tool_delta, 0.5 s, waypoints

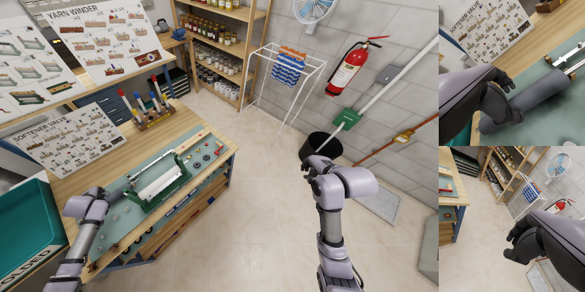R 357 560 257, 2 100 5, 14 -5 99, 16, tips 15 31 124, 22 63 125, 5 62 125, -11 40 66, -27 38 59. L -594 780 214, 0 100 0, 70 0 -72, 54, tips 15 -12 125, 24 -81 126, 5 -81 125, -11 -40 66, -27 -38 59. Base. Head 0 55. Camera 852, 0 82 57, 100 0 0

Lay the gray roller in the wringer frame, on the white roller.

R500500500500500500500t500500500i500500500m500501501r500500500l500500500 L502500527500500500501t500500500i500500500m500500500r500500500l500500500 B500500500
